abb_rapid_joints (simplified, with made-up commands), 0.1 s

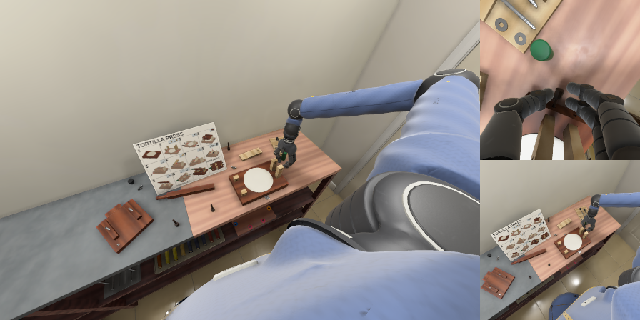R joints 93 78 -119 110 -66 -9 -78, 550 -600 941, -1 -2 -100, -95 -30 2, 22, tips 0 -23 177, 15 21 178, -15 21 178. Torso joints 890. Base. Head -30 49. Camera 122 -49 1703, 57 -32 -75, -50 -87 0
MoveAbsJ [92.8,78.3,-118.8,109.8,-66.4,-9.2,-77.9], v10, fine, tool0;
g_MoveTo 21.6;
Set_thumb [0.0,-22.9,176.9];
Set_index [15.2,21.4,177.8];
Set_middle [-15.2,21.0,178.3];
Set_torso [890.0];
Set_base [0.0,0.0,0.0];
Set_head [-29.8,48.7];

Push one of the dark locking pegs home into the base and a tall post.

MoveAbsJ [94.8,77.6,-121.5,108.4,-65.6,-9.9,-70.6], v150, fine, tool0;
g_MoveTo 21.4;
Set_thumb [0.0,-22.8,176.9];
Set_index [15.2,20.8,177.8];
Set_middle [-15.2,21.5,178.4];
Set_base [0.1,0.0,0.0];
